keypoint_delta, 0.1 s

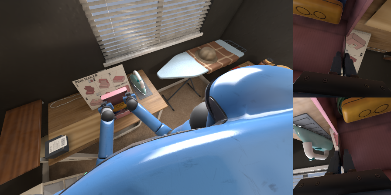R -159 695 449, -31 59 75, -92 0 -38, 14. L -331 694 359, -43 58 69, -85 0 -53, 12. Base. Camera 861, 0 86 52, 100 0 0

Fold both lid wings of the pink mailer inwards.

R490501496534501514468501487 L509501506468501479532501520 B500500500
